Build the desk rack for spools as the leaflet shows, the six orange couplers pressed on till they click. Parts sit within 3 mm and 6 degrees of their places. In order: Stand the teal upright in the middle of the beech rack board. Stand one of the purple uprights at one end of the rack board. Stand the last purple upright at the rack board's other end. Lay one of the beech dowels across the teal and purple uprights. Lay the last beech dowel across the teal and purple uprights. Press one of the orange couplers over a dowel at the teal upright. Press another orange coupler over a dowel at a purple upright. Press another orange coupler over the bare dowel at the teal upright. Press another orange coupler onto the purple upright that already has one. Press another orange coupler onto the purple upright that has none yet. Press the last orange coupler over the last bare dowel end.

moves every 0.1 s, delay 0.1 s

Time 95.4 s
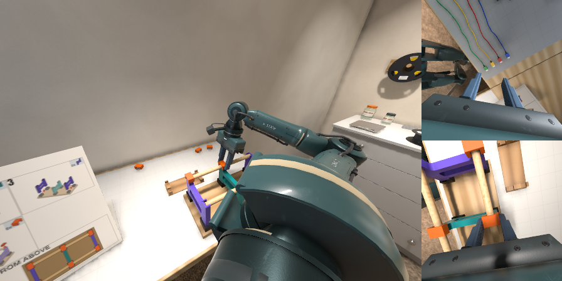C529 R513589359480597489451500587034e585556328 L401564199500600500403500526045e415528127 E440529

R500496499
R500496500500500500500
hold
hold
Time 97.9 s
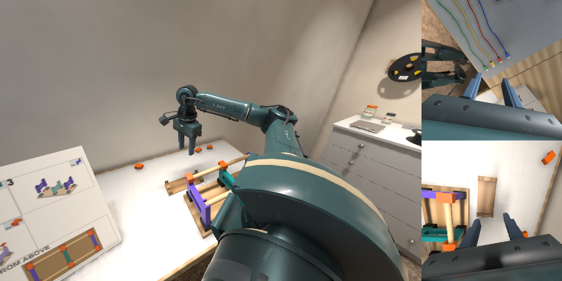C529 R470579371490599502423491563050e544540355 L401564199500600500403500526045e415528127 E440529

R444506518507487497500
R445509516507487496500
R446510516507487496500
R446512517506487496500
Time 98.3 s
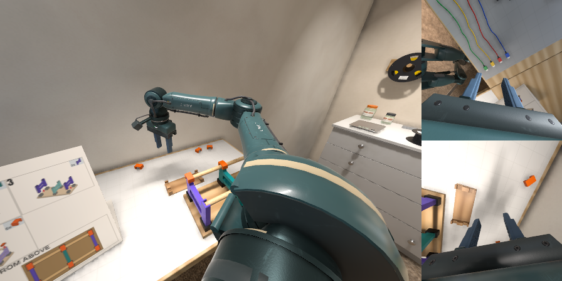C529 R448582377494599509412491547050e524536357 L401564199500600500403500526045e415528127 E440529

R446514517506487495500
R448518517506487495500
R453521516506488495500
R462527514506488495500
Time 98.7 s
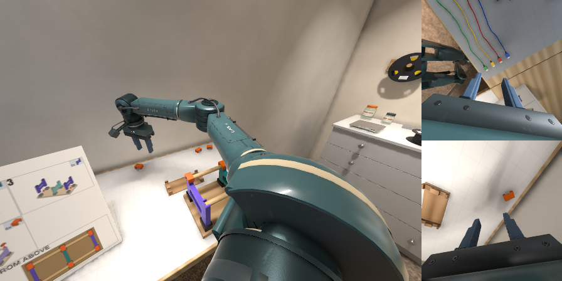C529 R425587383499599516404494529050e496537351 L401564199500600500403500526045e415528127 E440529

R469532511505489496500
R480530508504492497500
R492525505503496498500
R499517503
